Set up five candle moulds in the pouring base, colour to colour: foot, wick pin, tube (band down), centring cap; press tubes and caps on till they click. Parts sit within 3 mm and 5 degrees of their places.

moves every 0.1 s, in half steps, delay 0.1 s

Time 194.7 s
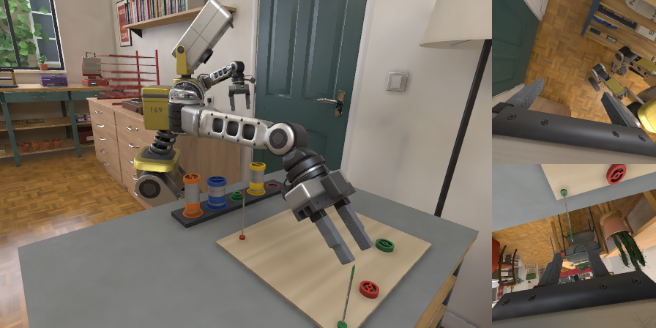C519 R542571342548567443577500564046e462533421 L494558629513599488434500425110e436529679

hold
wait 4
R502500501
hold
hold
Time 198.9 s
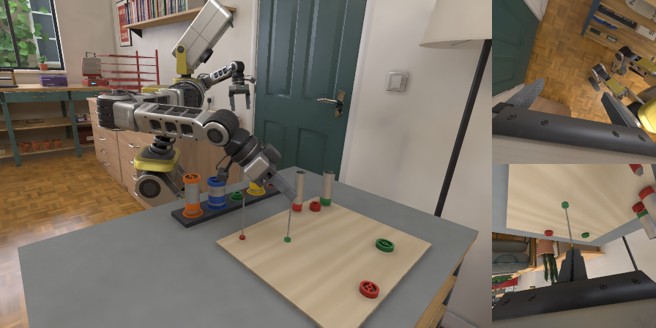C519 R524571397574567502497501600002e417533425 L494558629513599488434500425110e436529679

R470496579502462501500
R470498579502462501500e480520510
R471498577500462500500e480520510
R471496577500462500500e482514510
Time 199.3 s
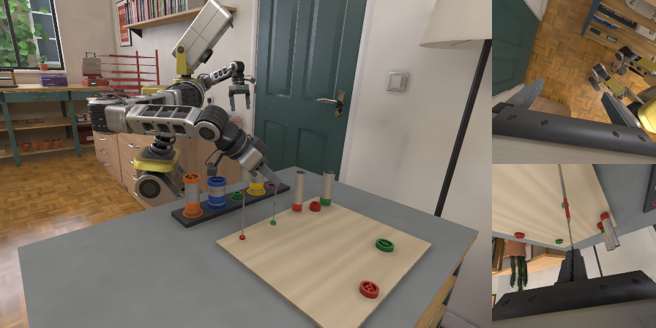C519 R517570414571567523468501595002e412537428 L494558629513599488434500425110e436530679

R468496578502462501500e485510509
R468496578502462501500e487514509
R467498577500462500500e490512508
R467498577500462500500
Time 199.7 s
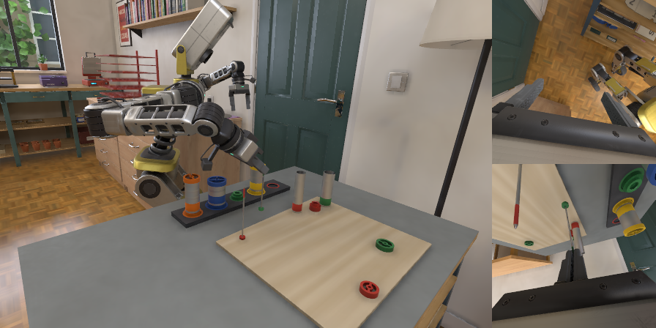C519 R510569432561567542443501582002e408539430 L494557629513599488434500425110e436528679

R467498575502462501500
R467496575502462501500
R467496575500462500500
R466496574500462500500e500508500
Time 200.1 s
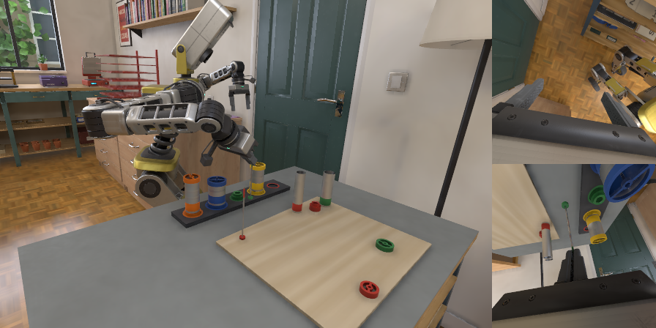C519 R503568448546567558422501562002e407539431 L494558629513599488434500425110e436529679

R466498573502464501500e505510498
R469500567502466501500
R474506556500472500500
R481512542500478500500
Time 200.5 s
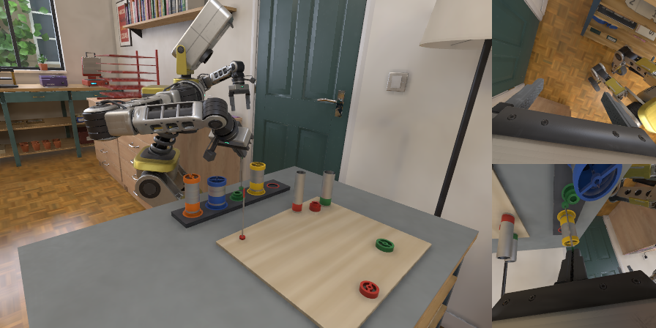C519 R496569463530567568409500540002e408541430 L494558629513599488434500425110e436529679

R489514524500488500500
R495514511500494500500
R497510503
R500504500
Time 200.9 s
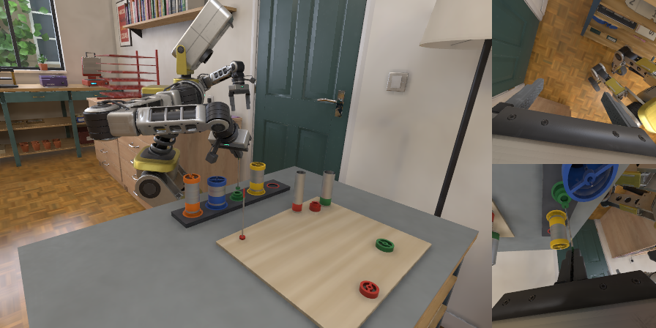C519 R494571467526567570406500534002e408540430 L494558629513599488434500425110e436529679

hold
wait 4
R498500499
hold
hold
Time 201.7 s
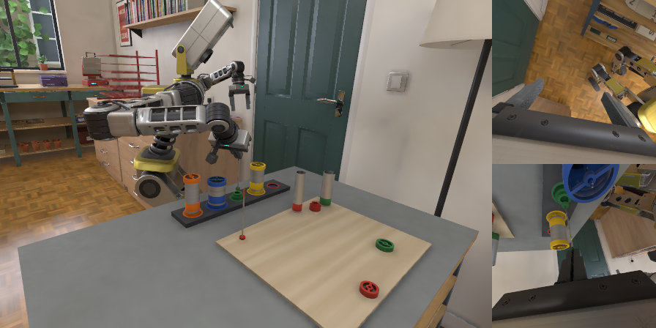C519 R494571466526567570406500534002e408540430 L494558629513599488434500425110e436529679

hold
R498506499
R498512499
R501514498
R501512498
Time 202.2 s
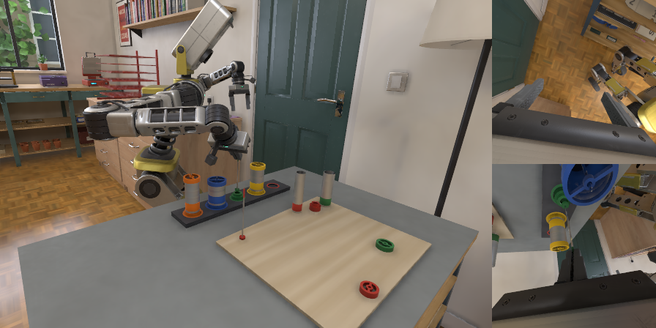C519 R494573466526567570406500534002e408540430 L494558629513599488434500425110e436529679

R500512500
R499512502
R500512500
R500510500
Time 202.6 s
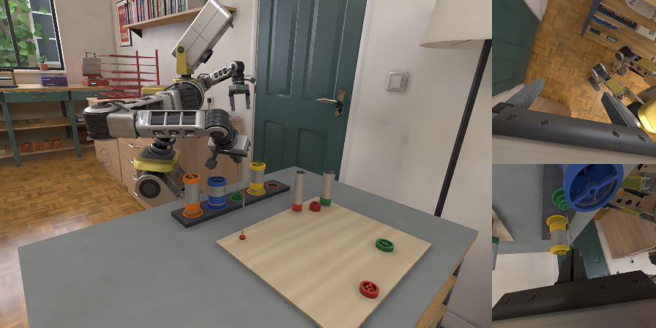C519 R494576466526567570406500534002e408541430 L494558629513599488434500425110e436529679

hold
R500504500
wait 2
R500502500
R500502500499500502520
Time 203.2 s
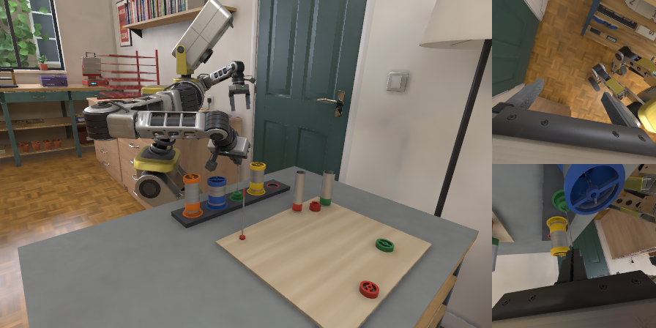C519 R494576466526567570406501534002e408540430 L494558629513599488434500425110e436529679

hold
R500500500500500500500
hold
R500498500
R500490500
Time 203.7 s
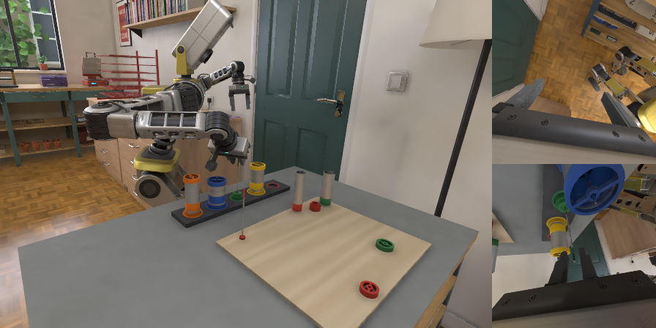C519 R494576466526567570406500534022e408540430 L494558629513599488434500425110e436529679

R500480500e500504500
R500470500e503504499
R504462502e506500496
R518466499497504501500
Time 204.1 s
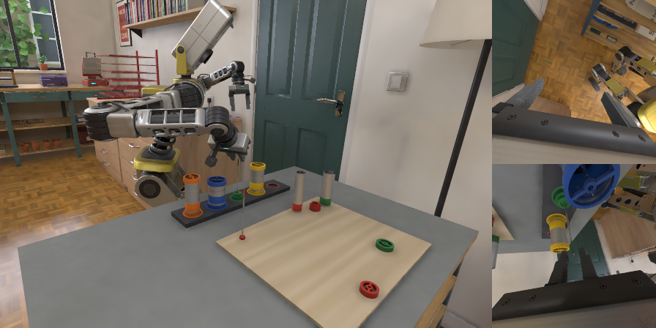C519 R494571466526567570406500534022e408541430 L494558629513599488434500425110e436529679

R535476496497508501500
R557488496495512502500
R576498493492516503530
R594502493491518505500
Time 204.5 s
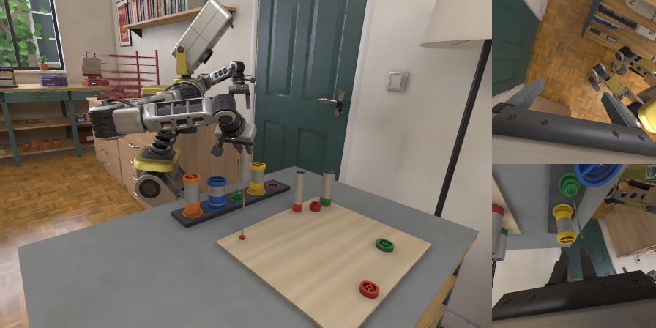C519 R504567466529570565409500541027e418537425 L494558629513599488434500425110e436529679

R604506490491520505500e590488471
R606508489489522504500
R606506489489524506500
R606506489490522507500
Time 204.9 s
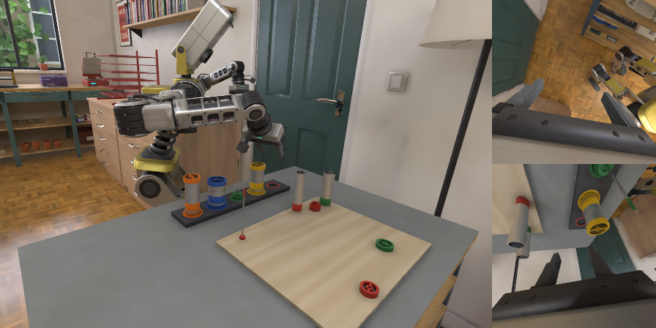C519 R526568464536575555416500554052e439534420 L494558629513599488434500425110e436529679

R606508489490522507500
R604508489490524507500
R603508488490522507500
R595508489491520505500
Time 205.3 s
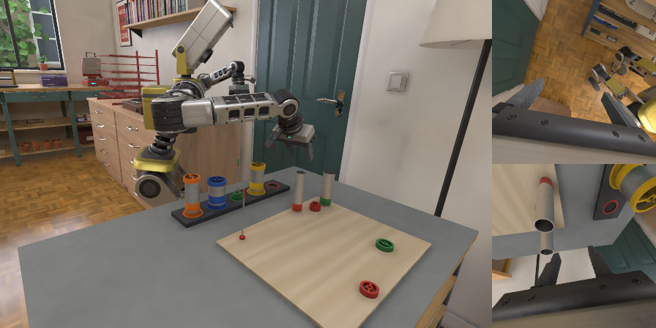C519 R550569462539581544426499568052e461532421 L494558629513599488434500425110e436529679

R584512490493518506500
R563518492496514505500
R540522494497510503500
R520520496
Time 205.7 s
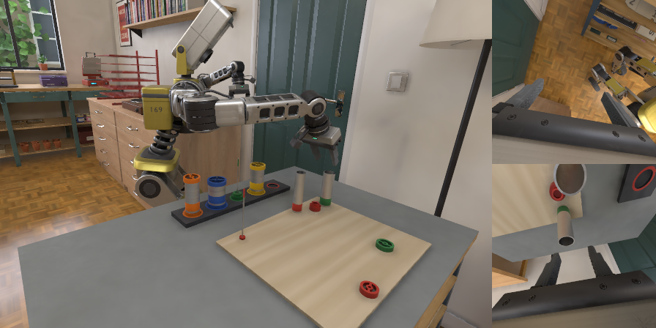C519 R566573460540584536435499576052e474532425 L494558629513599488434500425110e436529679

R505516498498502499500
R501510498
hold
hold
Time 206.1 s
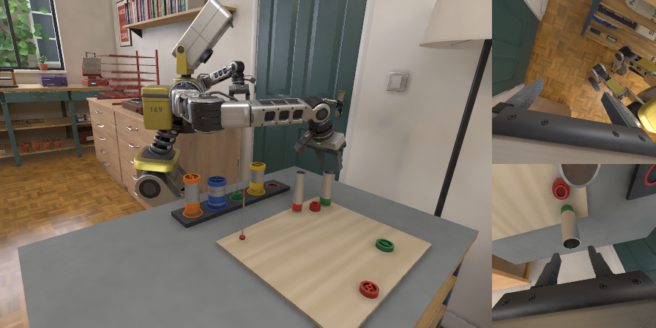C519 R568576460541585534436500577052e475532425 L494558629513599488434500425110e436529679

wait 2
R499506497
R499514497
R499528497
R500536500
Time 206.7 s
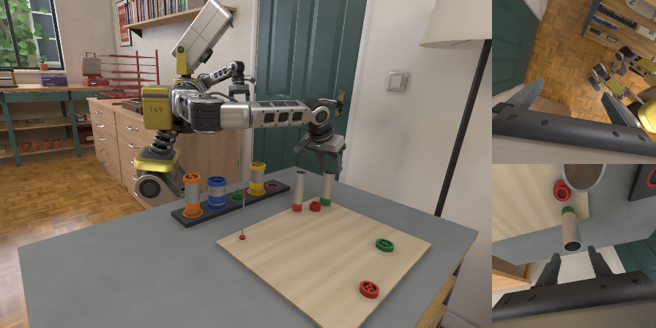C519 R567579459541585534436500577052e474533425 L494558629513599488434500425110e436529679

R500538500
R500534500
R500522500
R500512500
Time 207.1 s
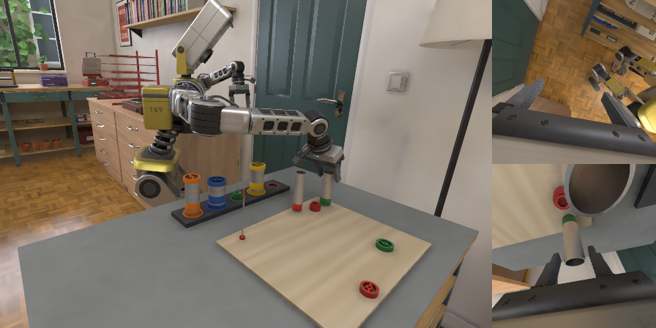C519 R568586459541585534436500577052e475534425 L494558629513599488434500425110e436529679

hold
R500502500
R500500500500500500460
R500500500500500500460
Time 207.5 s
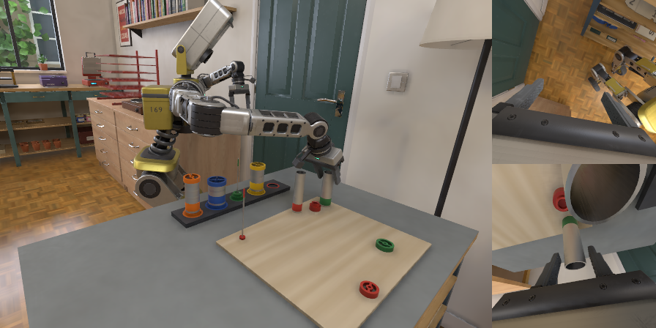C519 R567587459541585534436500577044e475535425 L494558629513599488434500425110e436529679

R500500500500500500460
R500500500500500500490
R500500500500500500490
R500500500500500500490
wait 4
R500492500
R500480500
R495464502500498500500
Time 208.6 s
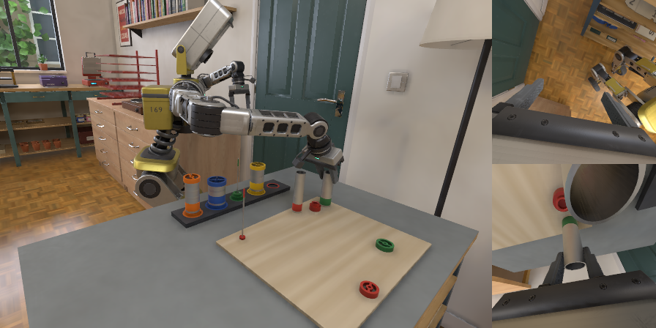C519 R568585459541585534436500577035e475534425 L494558629513599488434500425110e436529679

R486454502500496500500
R472452503500492500500
R458456505500488500500
R442458506500484500500
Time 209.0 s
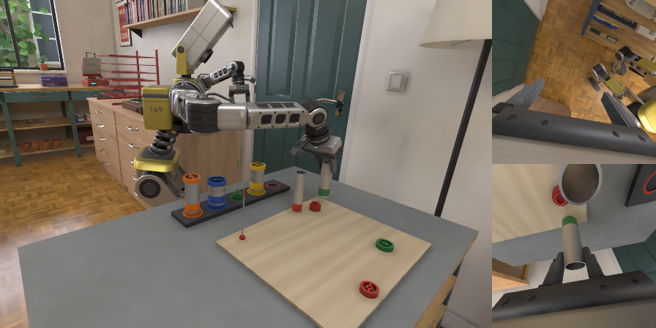C519 R563576460540585535433500574035e470533424 L494558629513599488434500425110e436529679

R428460509502480501500
R414460509502476501500
R407458510499474502500
R403456510499474502500
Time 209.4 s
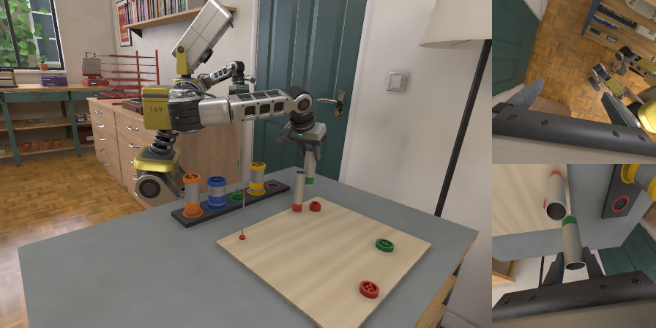C519 R546567462534585541422500562035e457532420 L494558629513599488434500425110e436529679

R402456512502472501500e439510494 Le500498500
R402456512502472501500
R403456510500472500500
R401456509499472502500
